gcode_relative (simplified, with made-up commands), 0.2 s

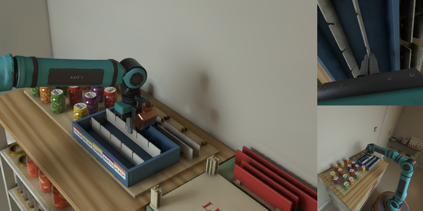R 750 59 81, 0 0 -100, 95 30 0, 2. Camera 371 -1114 946, 32 79 -53, 93 -36 3

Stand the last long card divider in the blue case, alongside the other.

G91 G1 X0.1 Y-0.1 Z-6.7 A0.0 B0.0 C0.0 S0.0
